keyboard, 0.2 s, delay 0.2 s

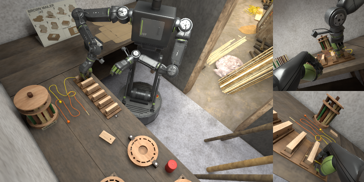R -273 961 872, 3 100 -5, -73 -1 -68, 5, tips 15 32 124, 16 59 125, 6 44 73, -10 41 65, -21 39 59. L -93 925 903, -56 77 -29, 43 58 69, 0, tips 16 -41 124, 24 -50 125, 6 -50 125, -10 -41 60, -22 -40 55. Base. Camera 1001, 7 77 63, 100 -9 0

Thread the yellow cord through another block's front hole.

R> a4 f1 w4
